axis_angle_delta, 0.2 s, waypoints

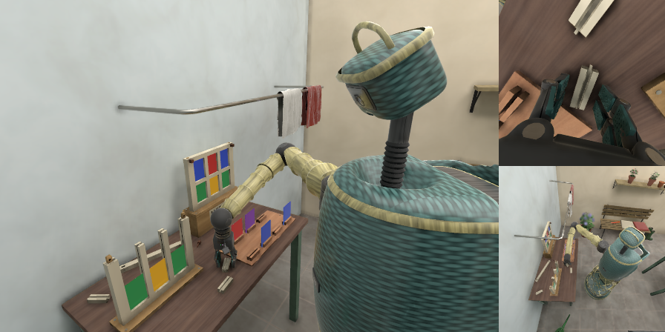R 475 -427 18, -1 -12 -99, 100 -9 0, 55. Base. Camera 356 521 801, 0 -94 -34, -100 1 -3

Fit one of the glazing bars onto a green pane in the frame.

position: 0.0 0.0 0.0; rotation: 0.00 -0.06 1.00 0.5; gripper: 0.0
base: 0.0 0.0 0.1
